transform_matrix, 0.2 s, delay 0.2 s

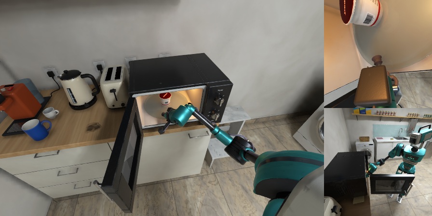R 572 -367 916, 75 -28 -60, -65 -45 -61, 40. Camera 215 81 1492, 47 -57 -67, -80 -59 -5
matrix: 0.095 -0.652 0.752 0.572 -0.847 -0.450 -0.283 -0.367 0.523 -0.610 -0.595 0.916; gripper: 0.040

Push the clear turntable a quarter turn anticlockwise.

matrix: -0.041 -0.716 0.696 0.530 -0.851 -0.340 -0.400 -0.409 0.523 -0.609 -0.596 0.913
